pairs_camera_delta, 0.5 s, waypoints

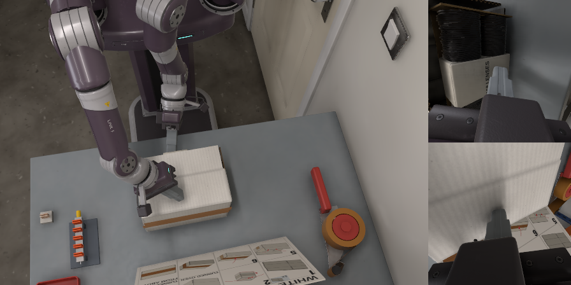R -92 133 1086, 51 43 75, 84 -45 -31, 0. L -124 19 1248, -6 95 32, 3 -32 95, 0. Base. Camera 1205, 1 -42 -91

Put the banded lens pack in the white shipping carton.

R: position x=-1 y=+1 z=+4 rotation rx=+0.2 ry=-0.1 rz=+0.2 | L: position x=+5 y=+10 z=-5 rotation rx=-2.1 ry=-2.7 rz=-6.2
